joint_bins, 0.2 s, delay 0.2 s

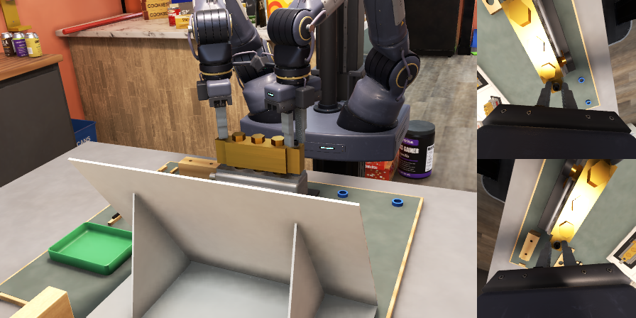R joints -19 36 4 82 -22 71 -91, 503 -77 169, 0 0 -100, 84 54 0, 20. L joints -35 37 -23 83 -7 68 81, 502 91 169, 0 0 -100, -89 47 0, 20. Torso joints 485. Base. Camera 1363 422 542, -80 -43 -41, -44 89 -8

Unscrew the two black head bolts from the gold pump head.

116 129 109 128 139 125 212 47 141 126 149 128 115 129 46 47 128 128 128 128
